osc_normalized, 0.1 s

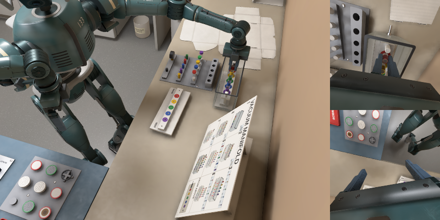R 300 -208 308, 0 -1 -100, -74 68 -1, 110. L 543 513 92, 0 0 -100, 94 34 0, 15. Base. Camera 908 -399 992, -41 46 -79, 78 62 -4

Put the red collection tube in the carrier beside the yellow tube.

[0.000, 0.000, 0.000, 0.000, 0.000, 0.000, -1.00, 0.000, 0.000, 0.000, 0.000, 0.000, 0.000, 0.80, 0.000, 0.000, 0.000]
